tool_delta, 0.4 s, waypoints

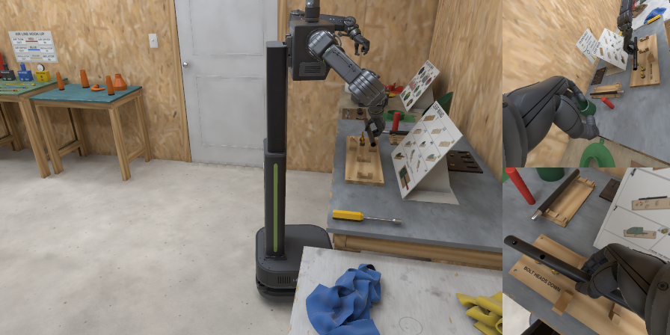R 523 593 1584, -38 78 49, 86 49 -11, 16, tips 13 23 104, 17 52 105, 4 52 105, -10 49 102, -23 50 92. L 596 343 2088, 10 98 -18, -48 21 85, 18, tips 14 -18 91, 14 -61 92, 5 -37 62, -8 -34 55, -18 -32 50. Base. Camera 1595, -1 43 90, 100 3 0

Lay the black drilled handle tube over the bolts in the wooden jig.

R492507515500500500486t500515496i500490497m500498500r499499500l499500500 L500500500500500500499t501500500i500499500m500500500r500500500l500500500 B500500499
